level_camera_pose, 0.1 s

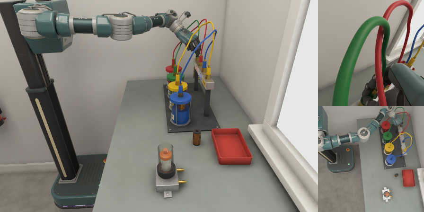R 181 323 1127, 35 93 6, 51 -13 -85, 0, tips 18 44 121, 25 54 124, 4 64 126, -10 43 56, -22 42 51. Base. Camera 1356, -2 49 87, 100 5 0
R545581532535593506551487415000t500500500i500500500m500500500r500500500l500500500 B500500500

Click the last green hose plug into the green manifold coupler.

R545584532534594507551488415000t500517493i497491497m501482492r500499500
